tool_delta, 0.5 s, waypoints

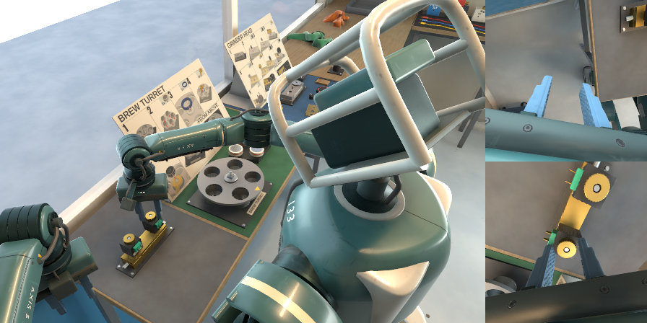R -234 664 557, -1 100 1, -99 -1 -14, 33. L -304 590 296, -1 100 0, 79 1 61, 40. Base. Camera 761, 0 66 75, 100 0 0

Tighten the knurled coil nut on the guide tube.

R500500500500500496481 L500500500 B500500500
